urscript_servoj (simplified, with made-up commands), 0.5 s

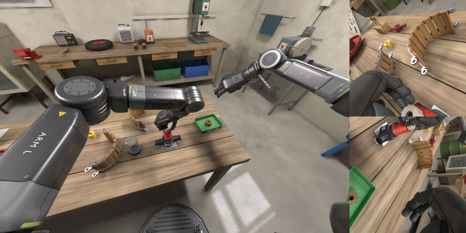R joints 103 57 -95 79 -62 60 89, 592 -307 238, 54 -8 -84, -9 98 -15, 50, tips 15 14 124, 24 79 125, 6 79 125, -10 40 66, -22 39 60. L joints 99 -1 -103 81 82 -111 153, 465 -1 143, 0 0 -100, -29 -96 0, 35, tips 15 -22 124, 24 -71 125, 6 -72 126, -10 -40 66, -21 -39 59. Torso joints 273. Base. Head -4 42. Camera 104 -9 585, 70 -6 -72, -8 -100 0
right: servoj([1.8013, 0.9914, -1.6628, 1.3868, -1.0836, 1.0482, 1.5456])
right: rq_move(122)
right: set_thumb([0.015, 0.014, 0.124])
right: set_index([0.024, 0.079, 0.125])
right: set_middle([0.006, 0.079, 0.125])
right: set_ring([-0.010, 0.040, 0.066])
right: set_little([-0.022, 0.039, 0.060])
left: servoj([1.7289, -0.0218, -1.7993, 1.4194, 1.4235, -1.9357, 2.6734])
left: rq_move(163)
left: set_thumb([0.015, -0.022, 0.124])
left: set_index([0.024, -0.071, 0.125])
left: set_middle([0.006, -0.072, 0.126])
left: set_ring([-0.010, -0.040, 0.066])
left: set_little([-0.021, -0.039, 0.059])
set_torso([0.273])
set_base([0.000, 0.000, 0.0000])
set_head([-0.0767, 0.7391])

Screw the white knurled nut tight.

right: servoj([1.8010, 0.9920, -1.6625, 1.3866, -1.0828, 1.0483, 1.5443])
right: rq_move(121)
right: set_little([-0.021, 0.039, 0.059])
left: servoj([1.7287, -0.0274, -1.8003, 1.4140, 1.4242, -1.9404, 2.6731])
left: rq_move(189)
left: set_thumb([0.015, -0.027, 0.124])
left: set_index([0.024, -0.066, 0.125])
left: set_middle([0.006, -0.066, 0.126])
